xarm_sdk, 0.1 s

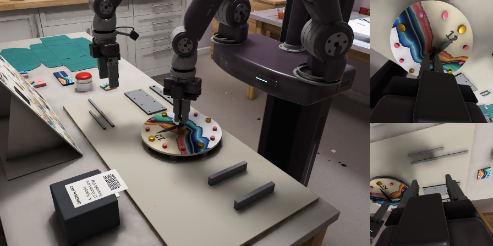R 511 -232 142, 1 0 -100, -1 -100 0, 70. L 395 8 87, 1 0 -100, 58 -82 0, 12. Base. Camera 862 685 562, -50 -70 -51, -83 56 3
right.set_servo_cartesian([510.7, -232.2, 142.5, -180.0, -0.7, -0.7])
right.set_gripper_position(632)
left.set_servo_cartesian([395.3, 7.9, 86.6, 179.7, -0.2, 35.1])
left.set_gripper_position(108)
base.move(0.0, 0.0, 0.0)

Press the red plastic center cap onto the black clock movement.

right.set_servo_cartesian([510.6, -232.5, 142.4, -180.0, -0.7, -0.7])
left.set_servo_cartesian([395.3, 7.5, 84.8, 179.7, -0.2, 35.1])
left.set_gripper_position(59)
base.move(0.0, -0.1, 0.0)
